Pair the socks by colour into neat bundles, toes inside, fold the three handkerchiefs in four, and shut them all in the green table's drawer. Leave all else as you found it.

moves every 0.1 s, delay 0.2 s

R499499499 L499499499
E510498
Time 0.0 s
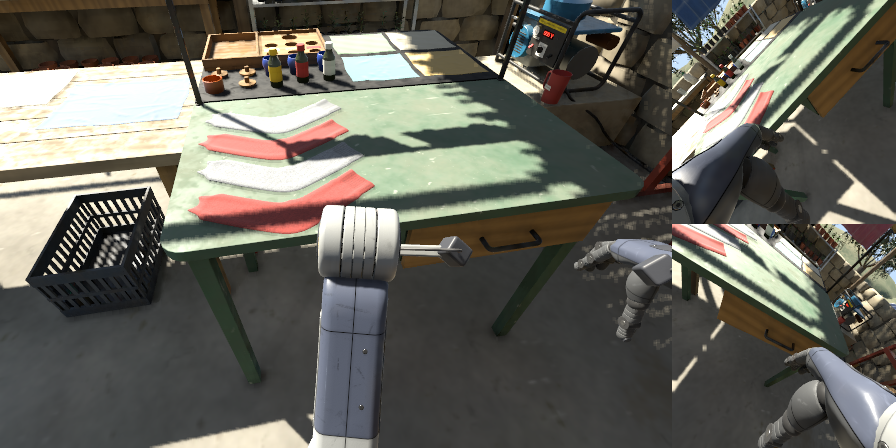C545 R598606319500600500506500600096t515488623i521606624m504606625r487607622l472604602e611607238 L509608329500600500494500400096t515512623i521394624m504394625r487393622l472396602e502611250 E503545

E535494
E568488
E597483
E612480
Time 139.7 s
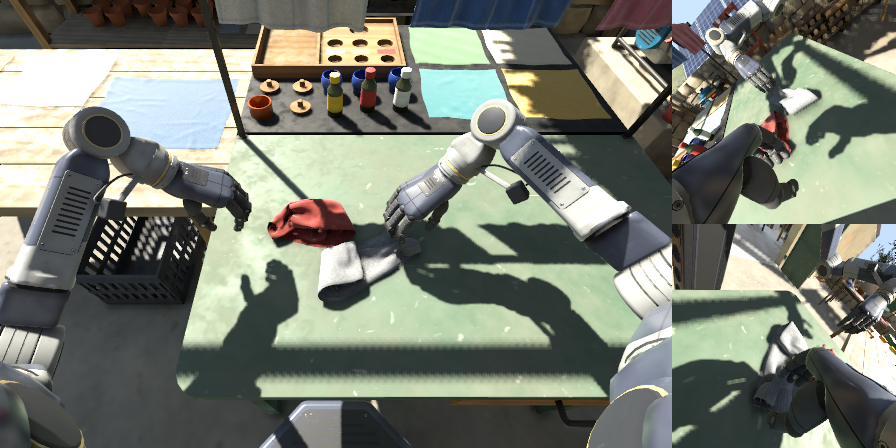C555 R537636341500600500409500460050t515514625i521579625m504579625r488580622l472582609e600592291 L446627339501600500400501490031t515476624i521430625m504430625r487430622l472428609e399608274 E500555

R497501500500498500500 L491501502
hold
R500499499
hold
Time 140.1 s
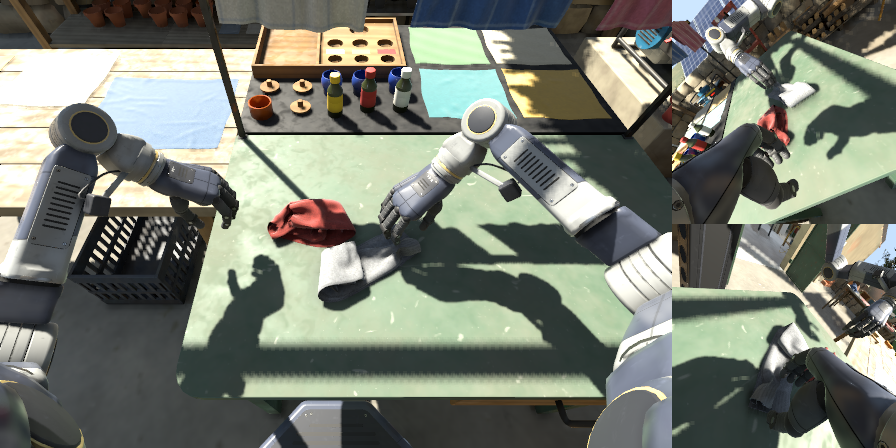C555 R535636341500600500410500456050t515514625i521579625m504579625r488580622l472582609e598591293 L440628341500600500400500491031t515476624i521430625m504430625r487430622l472428609e398607274 E500555

hold
hold
L501499499
hold
L501499499
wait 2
R499500499500498501500t500504500i500496500m500496500r500496500l500496500
R498500499500496501500t501507499m500498500
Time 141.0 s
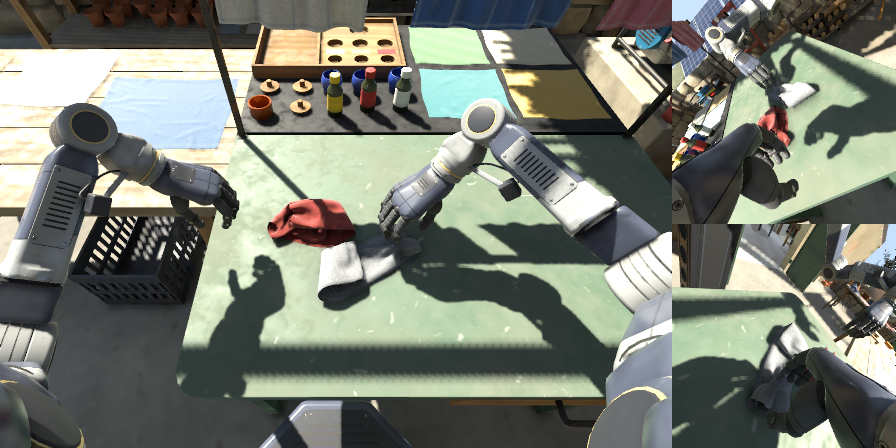C555 R535636341500600500410500456050t515514625i521579625m504579625r488580622l472582609e598591293 L441627341500600500400500491031t515476624i521430625m504430625r487430622l472428609e398607274 E500555

R498501500499495501500t500503500i500497500m500497500l500498500
R498502500499494502500t500508499i500495500m500497500l500499500
R497504499499493502500t500499500i500499500m500499500
R497506499499493502500
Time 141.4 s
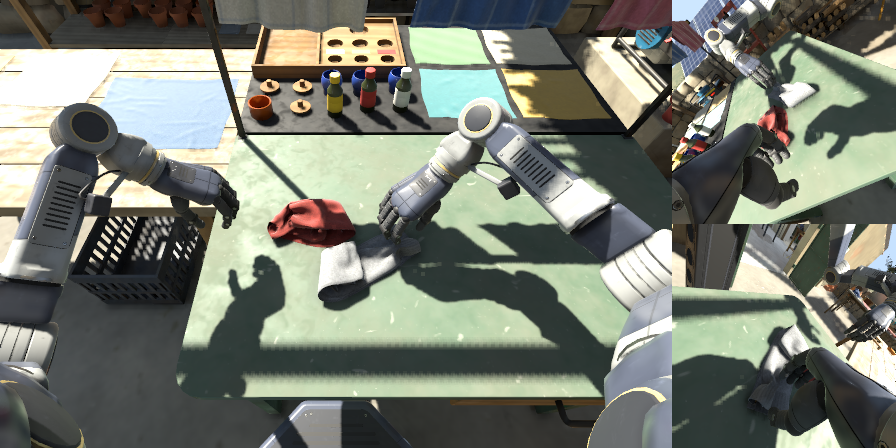C555 R534637342499600499413498450042t515519624i521576625m504576625r488576622l472579609e596591295 L441627341500600500400500491031t515476624i521430625m504430625r487430622l472428609e398607274 E500555

R498507499499495501500i500502500
R499508499499496501500
R500509499500497501500
R500509499500498500500
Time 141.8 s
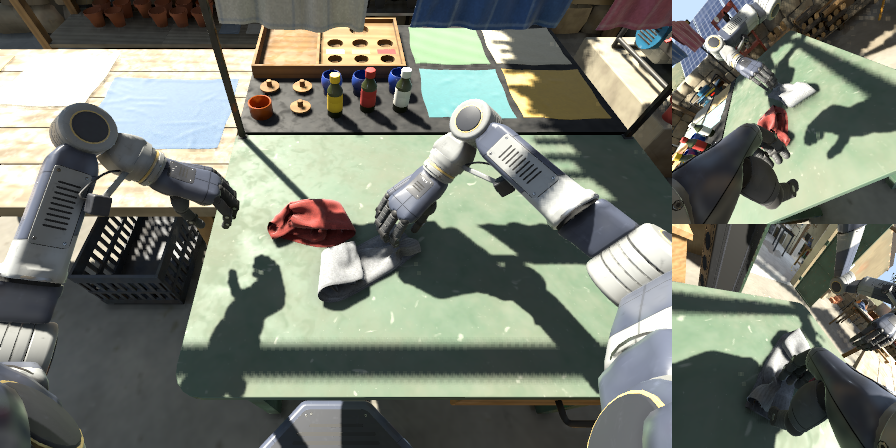C555 R533640342496600497418495443042t515519624i521575626m504576625r488576622l472578609e593592297 L441627341500600500400500491031t515476624i521430625m504430625r487430622l472428609e398607274 E500555

R500509499
R500510499e498500502
R500510499
R500509500
